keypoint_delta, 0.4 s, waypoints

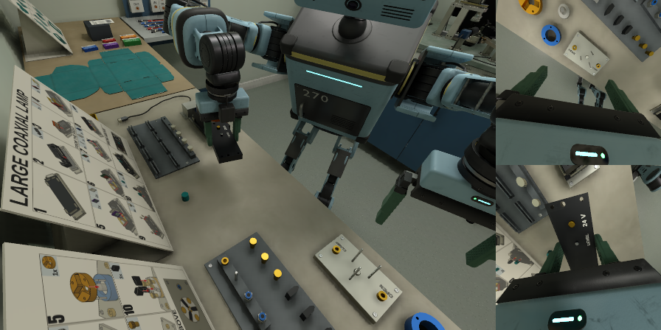R -42 384 483, -1 100 0, 94 1 34, 57. L 274 301 177, 0 100 0, -85 0 52, 110. Base. Camera 1349, 4 70 71, 100 -6 0

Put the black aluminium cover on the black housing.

R492493643517501493487499511 L500500500 B500500500
